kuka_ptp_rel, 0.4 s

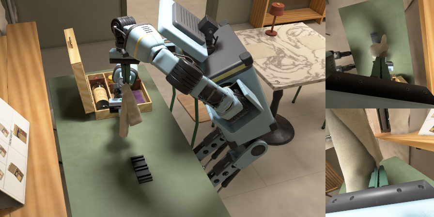R joints 110 18 -93 94 -25 11 107, 502 171 217, 5 99 -14, 100 -5 -2, 2. L joints 163 21 -105 80 123 -111 129, 480 154 412, 0 24 -97, 96 -26 -7, 2. Torso joints 389. Base. Camera 546 1307 1192, -14 -77 -62, -99 16 3

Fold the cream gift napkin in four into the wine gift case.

R: PTP_REL {A1 6.35, A2 3.08, A3 -4.65, A4 2.87, A5 1.19, A6 2.04, A7 3.23}
R: GRIP(5.0)
L: PTP_REL {A1 -0.83, A2 2.72, A3 3.13, A4 3.91, A5 -2.90, A6 1.18, A7 -10.22}
L: GRIP(2.5)
